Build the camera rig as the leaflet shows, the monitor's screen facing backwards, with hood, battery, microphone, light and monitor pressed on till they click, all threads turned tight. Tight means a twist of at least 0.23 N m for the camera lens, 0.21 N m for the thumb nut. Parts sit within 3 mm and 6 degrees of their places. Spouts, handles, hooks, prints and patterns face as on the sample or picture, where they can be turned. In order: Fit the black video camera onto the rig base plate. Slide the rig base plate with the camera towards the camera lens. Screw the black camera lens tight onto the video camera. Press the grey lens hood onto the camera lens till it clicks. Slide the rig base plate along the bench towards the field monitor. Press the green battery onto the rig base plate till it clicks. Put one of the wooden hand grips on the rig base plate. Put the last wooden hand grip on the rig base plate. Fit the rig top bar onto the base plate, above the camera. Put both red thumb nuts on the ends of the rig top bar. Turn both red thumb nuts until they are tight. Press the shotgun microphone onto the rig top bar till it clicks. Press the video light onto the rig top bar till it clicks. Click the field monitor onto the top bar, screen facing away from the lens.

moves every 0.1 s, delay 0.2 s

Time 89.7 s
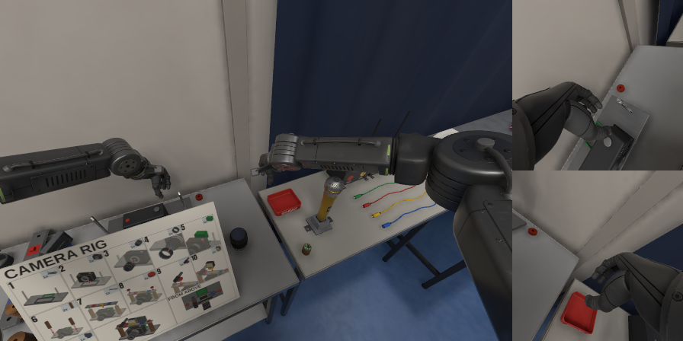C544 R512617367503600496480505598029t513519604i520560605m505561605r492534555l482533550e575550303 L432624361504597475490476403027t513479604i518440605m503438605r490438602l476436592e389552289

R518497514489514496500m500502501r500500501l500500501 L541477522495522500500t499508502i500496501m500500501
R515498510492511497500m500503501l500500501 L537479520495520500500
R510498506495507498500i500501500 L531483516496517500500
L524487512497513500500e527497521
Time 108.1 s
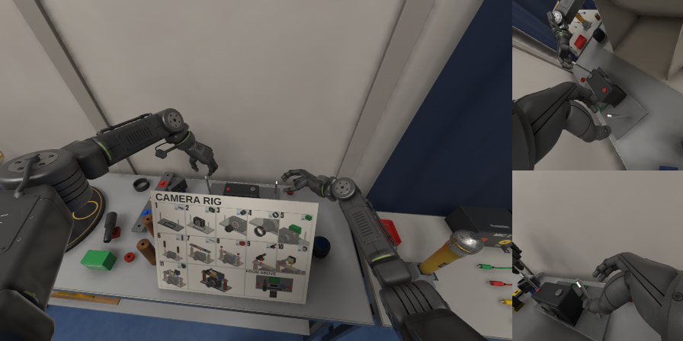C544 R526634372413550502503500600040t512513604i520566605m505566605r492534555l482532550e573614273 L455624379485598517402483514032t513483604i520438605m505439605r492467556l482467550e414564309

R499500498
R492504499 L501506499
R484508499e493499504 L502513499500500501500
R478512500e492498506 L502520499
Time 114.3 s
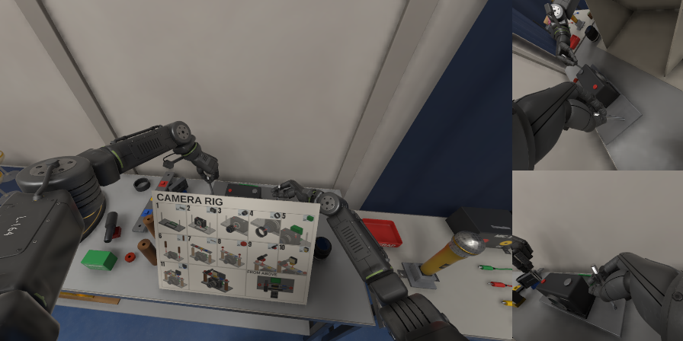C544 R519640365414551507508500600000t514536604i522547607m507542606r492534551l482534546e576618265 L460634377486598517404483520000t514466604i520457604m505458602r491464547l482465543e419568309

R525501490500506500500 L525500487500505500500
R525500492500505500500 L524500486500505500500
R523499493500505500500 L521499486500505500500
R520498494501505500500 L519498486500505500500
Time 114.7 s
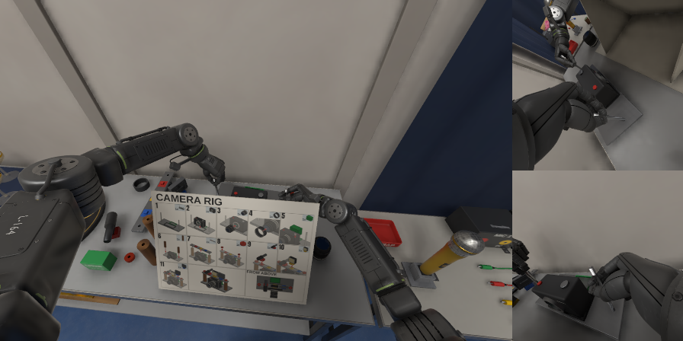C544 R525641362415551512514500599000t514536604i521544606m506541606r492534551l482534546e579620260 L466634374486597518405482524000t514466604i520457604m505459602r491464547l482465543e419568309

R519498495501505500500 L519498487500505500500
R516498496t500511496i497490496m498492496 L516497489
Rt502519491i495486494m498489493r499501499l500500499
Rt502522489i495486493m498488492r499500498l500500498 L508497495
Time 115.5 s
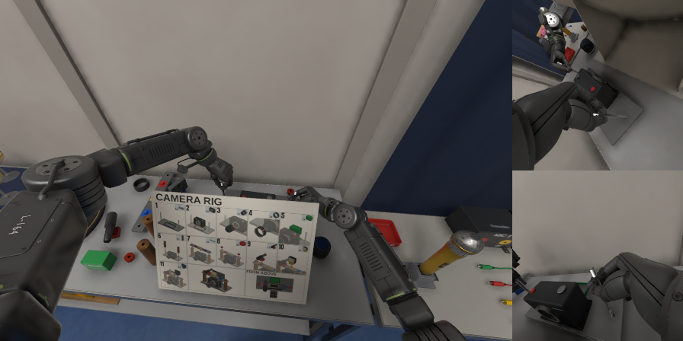C544 R531641361416551517519500598000t513538603i521540605m505538604r492535549l482534544e581620257 L471635370487598518406482530000t515465604i520455604m505458603r491464547l482465543e420569310

R511499498500503500500r500501499 L511498493500502500500
R520499497500505500500r500501499l500501499 L519498489500504500500
R528499496500507500500 L526497485500506500500
R534499495500507499500 L532497483501507500500e510497505
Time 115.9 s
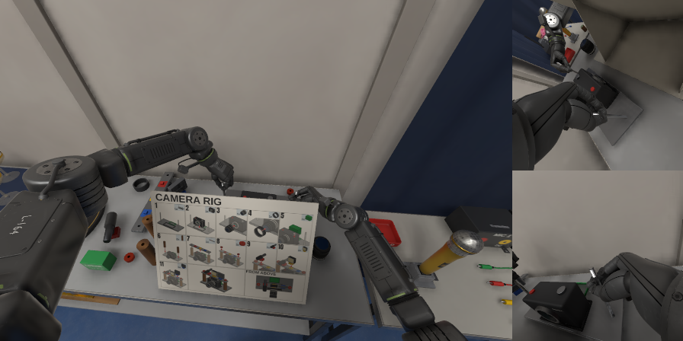C544 R533641361416551518521500598000t514537603i521539605m505538605r492536547l482535543e582620256 L473635369488598518407482531000t515465604i520456604m505458603r491464547l482465543e420569310

R537499496500508500500 L535497483501507500500
R537499497500508499500 L535498483501507500500
R537499499500508499500 L535498483500508500500
R536499501500508499500 L534498484500508500500
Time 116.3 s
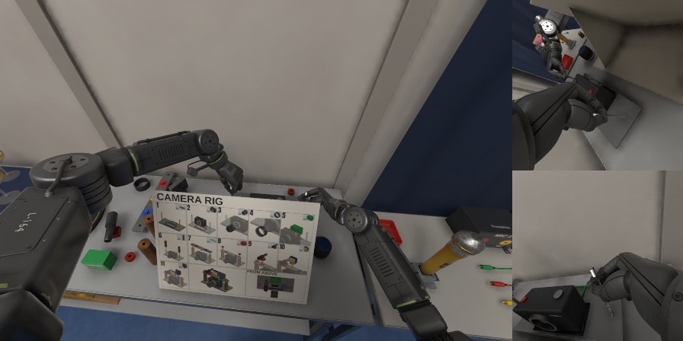C544 R542640361418552525529500596000t514538603i521539605m505537605r492536547l482535543e586620253 L482634365489597520409482538000t516465604i520456604m505459602r491464547l482465543e423568311

R537499504500508500500 L535497485500508499500
R538499507500508500500 L536497486500507499500
R537499510500508500500 L536498487500507500500
R536499512500507499500 L536498489500507500500
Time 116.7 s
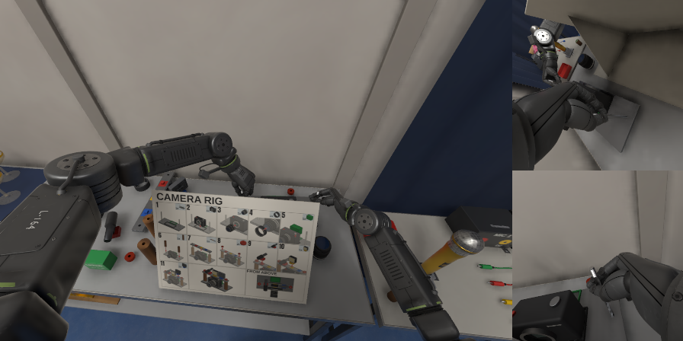C544 R554640363421553532538500593000t514538603i521539605m505537604r492536547l482535543e588619252 L493634360491598520413483546000t517464604i520455605m505460602r491464547l482465543e428569313

R534499514500507499500 L534498491501507500500
R533499514500507499500t502520490 L534498492501506500500e524499505
R532499515500507500500i495490495 L534498492501506499500e526499506
R532499515500507500500 L534498492500506499500
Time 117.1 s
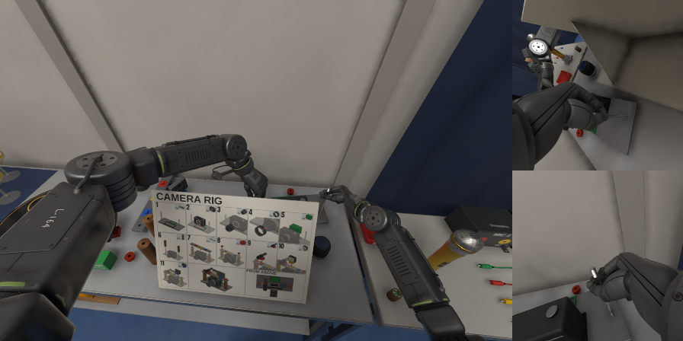C544 R561640367424553537544500590000t513538603i521539604m505536604r492536547l482535543e589618254 L501634358492597521416482552000t519462603i520454605m505460601r491464547l482465543e434569315

R531499516500507500500 L534498492500506500500i497511496
R531499516500508499500i497488494 L534498492500506500500
R531499516500508499500i497486494 L535498493501507500500
R531499515500508499500 L535499493501507500500
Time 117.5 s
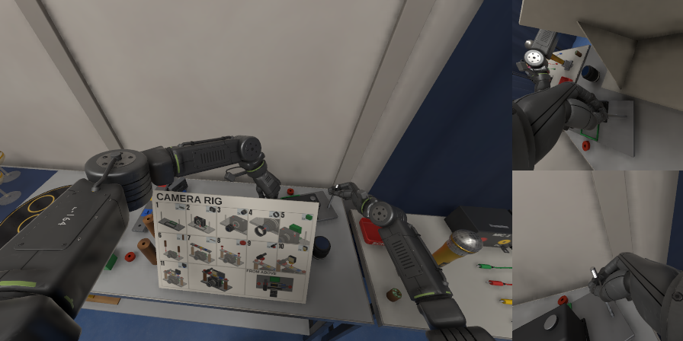C544 R571641372427554543551500586000t513538603i519541605m505536604r492536547l482535543e590616258 L512634355494598521420483558000t519461603i520453606m505461601r491464547l482465543e442570316

R529499513500507500500 L533499494501506500500
R526499510500506500500i496487494 L529499494500505499500
R520499507 L521498496
L513498498
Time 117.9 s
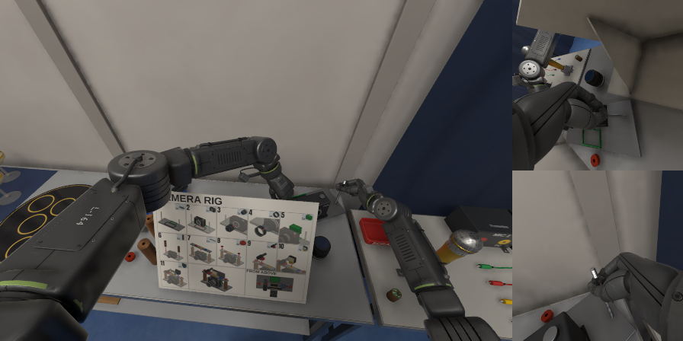C544 R577641376430554548556500583000t513537603i520540605m505536604r492536547l482535543e590615261 L520635353495598521424482562000t520461603i520453606m505461601r491464547l482465543e450571316

Ri495490495 L507498499501501500500
R506499500i495490495
Rt503521490
hold
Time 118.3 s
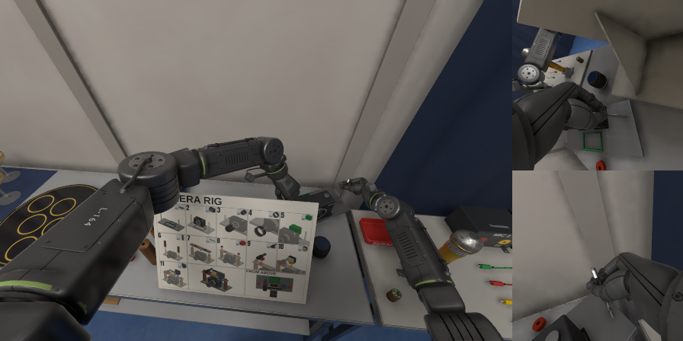C544 R580641377431554549558500582000t513537603i521538604m505536604r492536547l482535543e590614261 L522634353496598522425483564000t520460602i520452606m505461601r491464547l482465543e452571316

Lt496485493i497512495m500501500
Ri496488494 Lt495489495i498510496m500499501
hold
Rt503520490i496487494 Lt496488495i498511496
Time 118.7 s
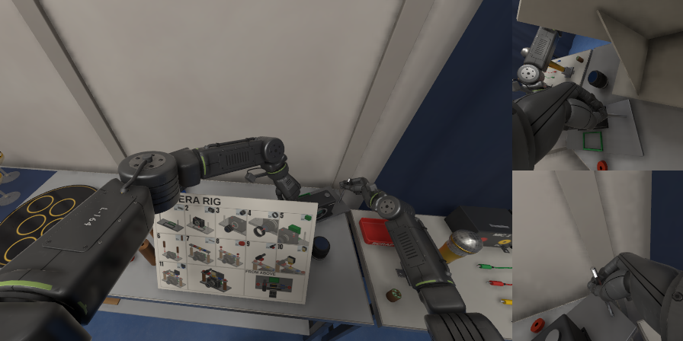C544 R580641377431554549558500581000t513538603i520540605m505536604r492536547l482535543e589614261 L523634353495597522425482564000t519460603i520452606m505460602r491464547l482465543e452571316

L499498498t496485493i497512495m500502499
Lt497483492i497513495m500503498
Lt497483491m500504498
Lt497483491
Lt497483491i495514494
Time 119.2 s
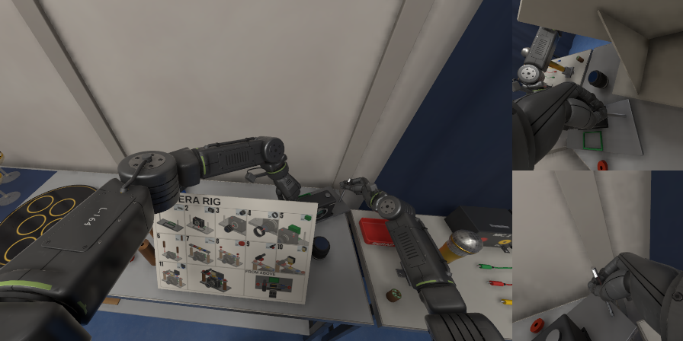C544 R580641377431554549558500581000t513538603i519541605m505536604r492536547l482535543e589614261 L523634353495597522425482564000t519459602i522452606m505459602r491464547l482465543e452571316

Lm500505497
Lt498485492i496510496m500504497
Lt496498499i499499500m500497501r500500503
Lt494518504i501482502m500481505r500506519l502505510
Lt494537504i500468500m501464505r499487547l502501532
Lt496543502i498471499m499457502r497455552l498476546
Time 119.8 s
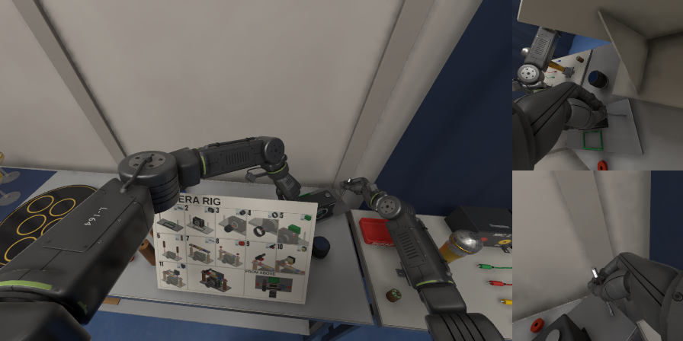C544 R580641377431554549558500581000t513538603i519541605m505536604r492536547l482535543e589614261 L522634353495597522425482564000t517461603i521447607m505455604r491467552l482467545e452571316

Lt499533498i497480497r498441534l490446533
Rt504520490 Lt499521496i497489497m498486498l492447511
Rt503519490i496487494m499493495 Li498493498m499494498l498468496
Ri497488494 Lm499497499r500494498l501489495
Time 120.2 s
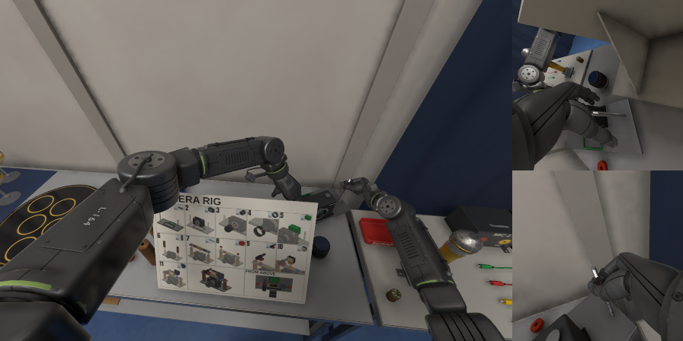C544 R580641377431554549558500581000t513538603i519541605m505536604r492536547l482535543e589614261 L522634353495597522425482564078t513505605i519416605m504414606r489416604l476424591e452571316

Ll501496498
Rt502512494i498490496m499496497 Li500499500
Rt501512494 Li500499500
Rt501513495i497488495
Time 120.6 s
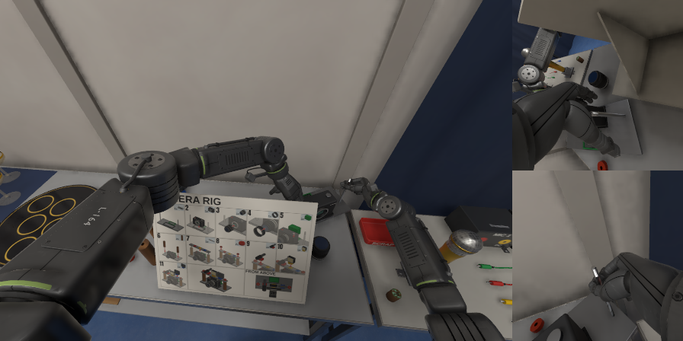C544 R580641377431554549558500581000t514538603i519542606m505536603r492536547l482535543e589614261 L522634353496597522425482564081t513510603i518411604m503411605r489410602l476413586e452571316

Rt500511496i495492497m499497498
Rt500506498i497496498m499498499 L498494499
Rt500502499i502498499m500500501 L498482499
R499499499499500500500t501500499i501500500m500501500 L498470499499498500500e495483503
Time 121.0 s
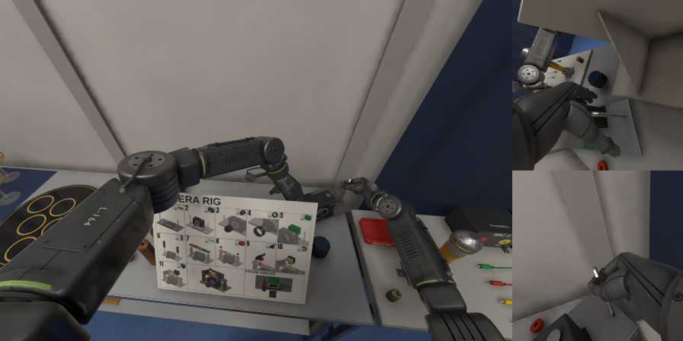C544 R580641377431554549558500581000t514538603i521541605m505536603r492536547l482535543e589614261 L522634353496597522425482564081t513510603i518411604m503411605r489410602l476412586e451570316

Rt501499500m501502500 L498464501498494500500e494479503
R499498498499501500500t500498500i501502501m501503500 L497466502497488500500
Rt500497500i500503501m501504500 L496476504495483500500
R499494499t499491501i500508500m502512501r500499502l500499502 L495486506494479500500
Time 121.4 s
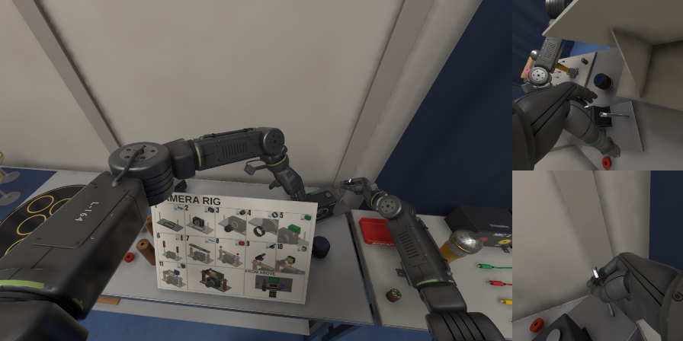C544 R580641377431554549558501581000t515536603i522542605m505537603r492536547l482535543e589614261 L522624353494598520422483560081t513510603i518411604m503411605r489410602l476412586e449565317

R499482499501500500500t498484502i499513500m502518502r500497503l500499503 L494494506493476500500
R498467499501499499500t498479501i500518499m500521502r500498505l501498503 L494497507493475500500
R496454497501498498500t499481501i500517500m499518502l501499504 L494498506493475500500
R489454493501495495500t499498500i498501500m498501501 L494498506493475500500
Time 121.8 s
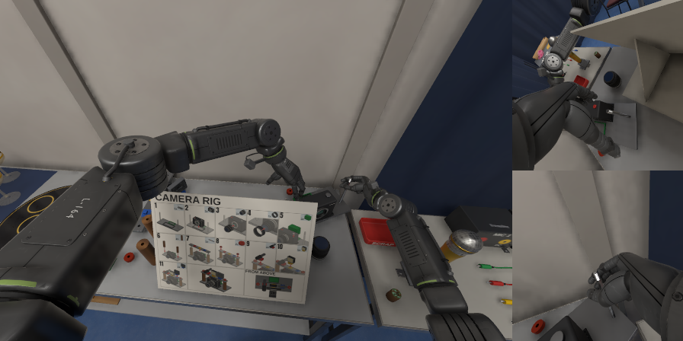C544 R580637377432554549558500581019t513522604i522555606m507554604r492534550l482534545e590614261 L520621355490599511409486540081t513510603i518411604m503411605r489410602l476412586e447563317

R477471485501491491500t499499500i498500500m499501500r500500502l500500503 L493498506493475500500e493496500
R468491479502486487500t500495500i498505500m499505500 L493498507493475500500e494496500
R464505475502483484500t500487500i499513500m500514500r500500502 L494498507493475500500e495495500
R467509473502482482500t500483500i500517500m500517500r500500502l500500501 L494498507493475500500
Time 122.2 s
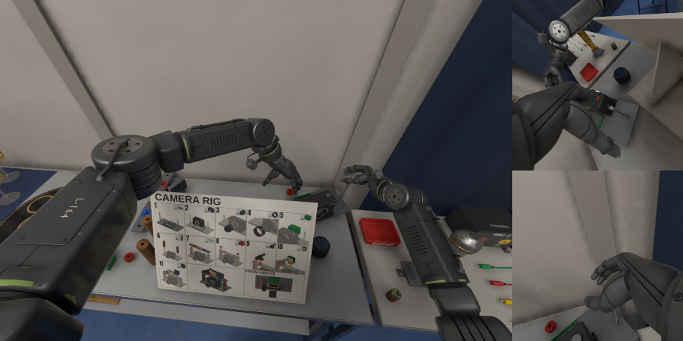C544 R575626373433559544552495585033t513515605i520561606m505561605r492534553l482533549e593613259 L519621357488599500402488515081t513510603i518411604m503411605r489410602l476412586e444562317

R473509473502481481500t500482500i500517500m500518500 L494498507493475500500
R479507473502481481500i500512499 L493498506493475500500
R484505473502481482500t500496499 L493498506493476500500
R486503473501481482500t500501500 L493498506493476499500
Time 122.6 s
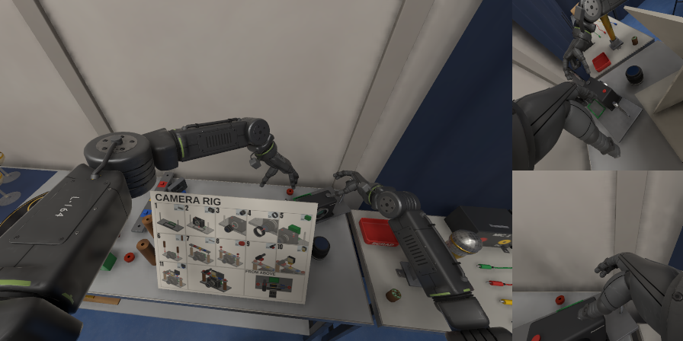C544 R566630365439572533532484594075t513494605i520582606m505582606r492534555l482533550e596613254 L517621359489599489401488488081t513510603i518411604m503411605r489410602l476412586e442561317

R487502473501481482500i500501500 L493498507493475499500
R487501474501482481500 L493498507493475500500e496492500
R487502474502482481500 L493498506493475500500
R487502473502481481500 L493498506493475500500
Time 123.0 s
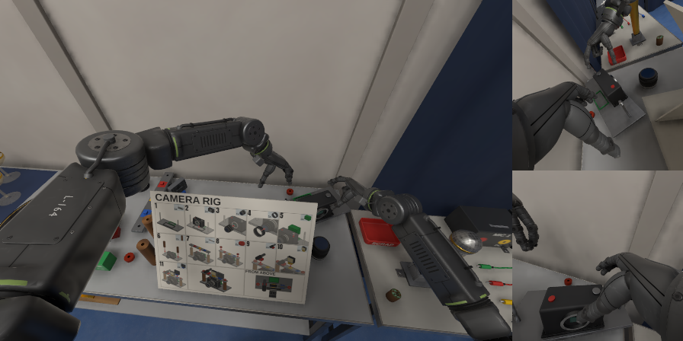C544 R562631356449583523509479597076t513495605i520584605m505584606r492534555l482533550e602609251 L515620361494598479408487463081t513510603i518411604m503411605r489410602l476412586e439560317

R488502473501481481500 L493498506493475500500
R487502473501481481500 L493498507493475500500
R487502474501482481500 L493498506493475500500
R487503473501482482500 L493498506493475500500
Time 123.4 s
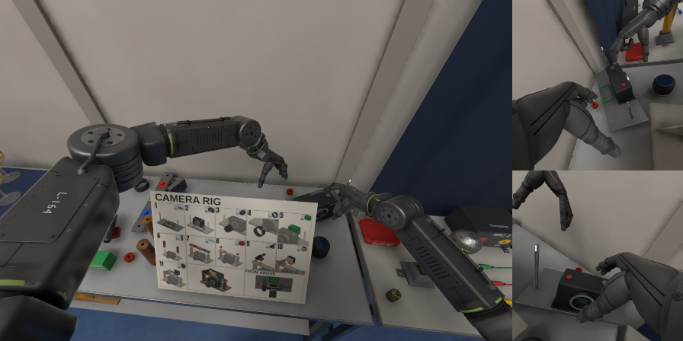C544 R559633348464592515484478596076t513495605i520584605m505584606r492534555l482533550e606606250 L514620364501596470422482441081t513510603i518411604m503411605r489410602l476412586e438557317

R487503473501481482500 L492498506493475500500
R487503473501481482500e506493501 L492498505493475500500e500491500
R487502473502481481500e508490502 L492499505493475500500e501490500
R487503473502482481500 L493498506493475500500
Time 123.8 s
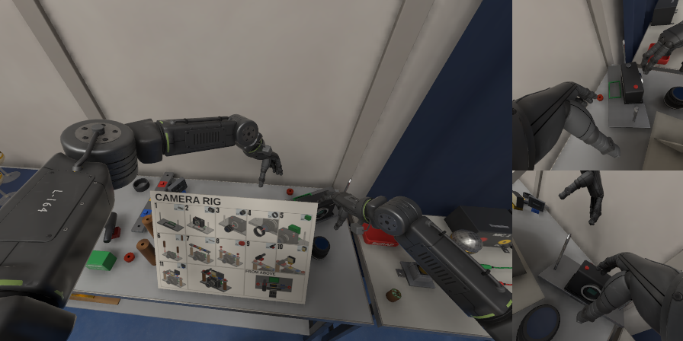C544 R555634340480597511461482590076t513495605i520584605m505584606r492534555l482533550e609603249 L512619366510593464441477423081t513510603i518411604m503411605r489410602l476412586e437555317

R487503473501482481500 L493498506493475500500
R487504473501482482500 L493498505493476500500
R488506474501483482500 L493498505493476500500
R490511477501485485500 L492499505493475500500
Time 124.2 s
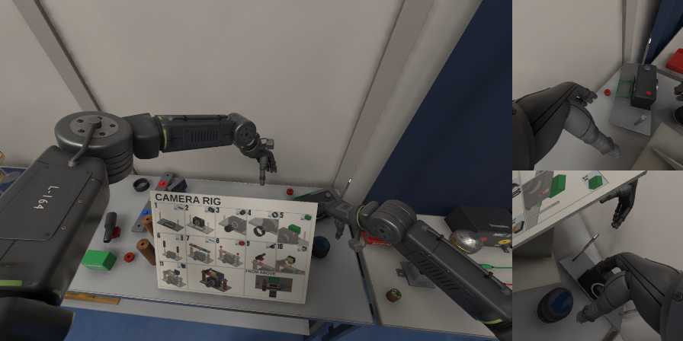C544 R552635331499599511441491580076t513495605i520584605m505584606r492534555l482533550e611600249 L510619368520590461463470412081t513510603i518411604m503411605r489410602l476412586e437551317

R493517485501489489500 L492499505493475501500
R496519491 L493498505493475501500e507492501
R498515496 L493498505493475500500e507491501
R499509498 L494498504494478500500
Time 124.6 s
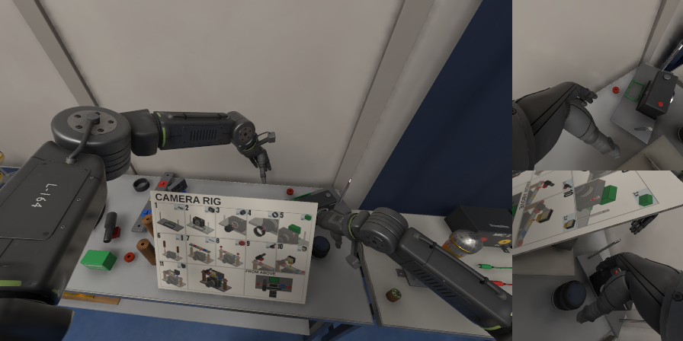C544 R550640326511599513430499571076t513495605i520584605m505584606r492534555l482533550e611600249 L508618370531587461489463408081t513510603i518411604m503411605r489410602l476412586e437549317

R500504499 L495498503496485500500
hold
hold
hold
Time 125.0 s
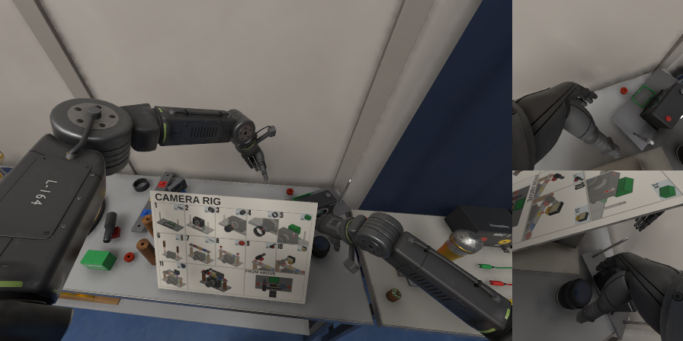C544 R550642326512598513429499571076t513495605i520584605m505584606r492534555l482533550e611601248 L507618371538585463507457410081t513510603i518411604m503411605r489410602l476412586e438547317

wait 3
L499500499
R498499500 L499501499
hold
hold
R499500499
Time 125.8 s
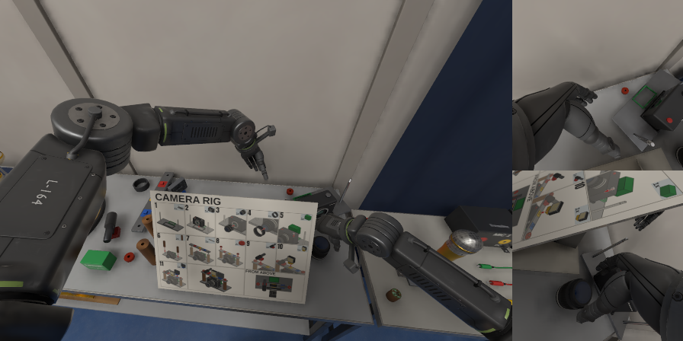C544 R550642326512598513429499571076t513495605i520584605m505584606r492534555l482533550e611601249 L507618371538585463507457410081t513510603i518411604m503411605r489410602l476412586e438547317

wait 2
R500509499 L497499500498492500500
R500519499500500499500 L495498502495485500500
R500529500 L494498504493478500500
R501532500t500503500i500497500m500498500 L493498505493476500500
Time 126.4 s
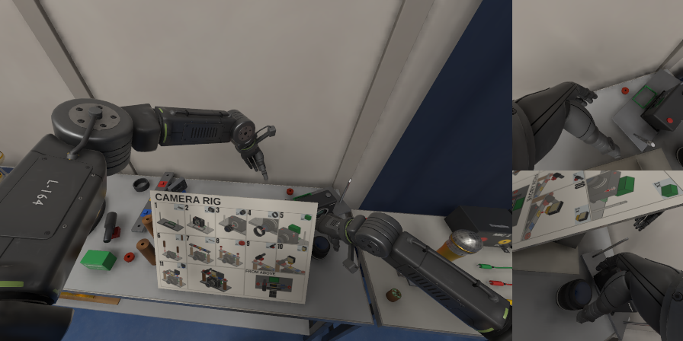C544 R550644326512598513429499571076t513495605i520584605m505584606r492534555l482533550e610602248 L507618371540584463510456411081t513510603i518411604m503411605r489410602l476412586e439547317

R501530501t500505500i500495500m500496500 L493499504493476500500
R501524500i500495500m500496500 L494498504494478500500
R501516500t500504500i500495500m500496500 L495498503495482500500
Rt500504500i500495500m500495500 L496498502496486500500
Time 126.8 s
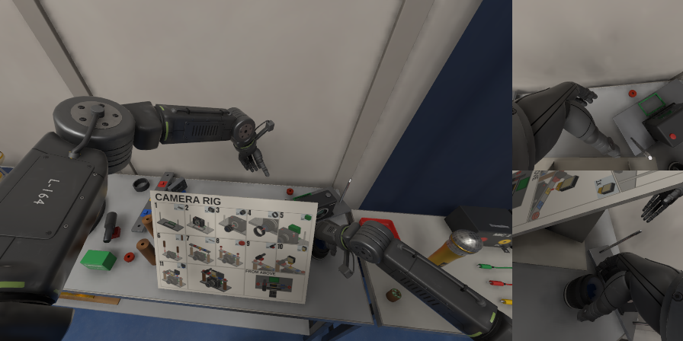C544 R550653326512598513429500571069t513499605i520580605m505581606r492534555l482533550e608605247 L505618373548581468532450420081t513510603i518411604m503411605r489410602l476412586e440546317

Rt500504500i500495500 L497499500498491500500
Rt500504500i500495500m500495500
Rt500504500i500495500m500495500
Rt500504500i500495500m500495500
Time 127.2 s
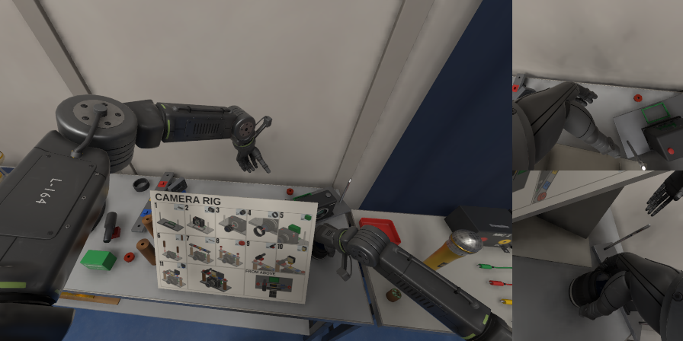C544 R551656327513598513429500571059t513503605i520574605m505576606r492534555l482533550e608605247 L504618374553580472543446428081t513510603i518411604m503411605r489410602l476412586e440546317

Rt500504500i500495500m500495500
Rt500499500i500501500m500495500
R499497499t500501500i500499500m500499500
R499486499500501501500t500507500i500497500m500498499r500500499
R500473499499503503500t500514500i500494500m500496499r500500498l501500498
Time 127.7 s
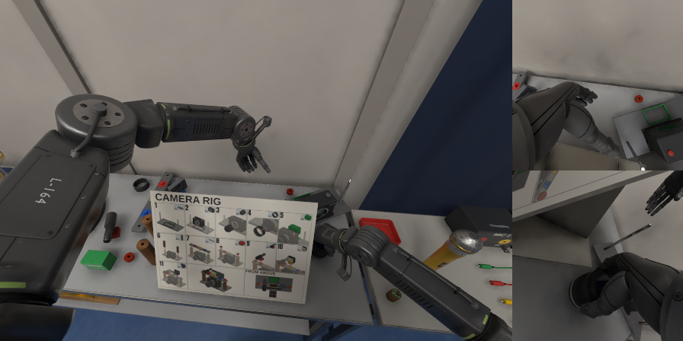C544 R551656327513598513429500571053t513504605i520571605m505570606r492534555l482533550e608605247 L504618374553580473544447428081t513510603i518411604m503411605r489410602l476412586e440546317

R500464499499506508500t501516499i499493500m500494499r500500497 L499499499
R501462499499510512500t501514499
R501464499499513516500i499492499m500493499r500500498l501500498
R502468499499514517500t500513499r500500498
